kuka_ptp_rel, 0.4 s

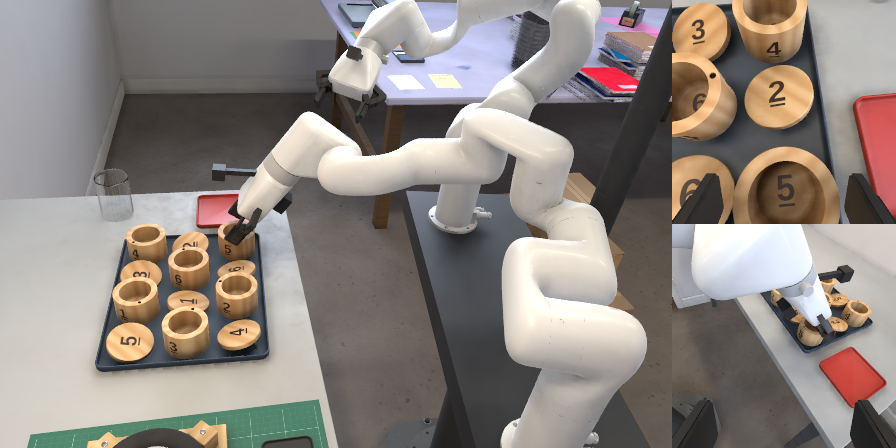R joints -26 -37 -8 153 55 79 -122, 379 -314 240, 40 76 -51, 91 -39 14, 89. L joints -79 -78 97 94 70 48 14, 587 -97 72, 57 2 -82, 4 -100 0, 83. Camera 469 823 734, -8 -81 -58, -100 4 7

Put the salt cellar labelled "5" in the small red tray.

R: PTP_REL {A1 6.99, A2 18.03, A3 3.05, A4 -6.48, A5 8.58, A6 -4.34, A7 -7.23}
L: PTP_REL {A1 -0.30, A2 -0.35, A3 0.43, A4 -0.28, A5 0.30, A6 -0.42, A7 0.04}
L: GRIP(64.0)
